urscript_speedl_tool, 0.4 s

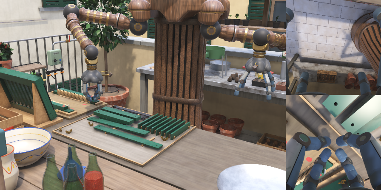R -301 614 1823, -1 100 -1, -55 -2 -84, 21, tips 0 -21 178, 22 0 177, 0 20 177, -20 0 178. L 592 484 1584, 0 100 0, -95 1 -31, 195, tips 0 110 179, 110 0 179, 0 -110 179, -110 0 179. Base. Camera 728, 0 31 95, 100 -1 0

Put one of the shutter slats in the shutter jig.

speedl(in_tool([0.235, -0.054, 0.001, 0.01, 0.00, 0.55]), a=5) # right
rq_move(222) # right
set_thumb([0.000, -0.010, 0.006]) # right
set_index([0.011, 0.000, 0.008]) # right
set_middle([0.000, 0.014, 0.009]) # right
set_ring([-0.016, 0.000, 0.009]) # right
speedl(in_tool([0.001, -0.001, 0.001, 0.00, 0.00, 0.00]), a=5) # left
rq_move(0) # left
set_thumb([0.000, 0.000, 0.000]) # left
set_index([0.000, 0.000, 0.000]) # left
set_middle([0.000, 0.000, 0.000]) # left
set_ring([0.000, 0.000, 0.000]) # left
set_base([0.000, 0.000, 0.000])
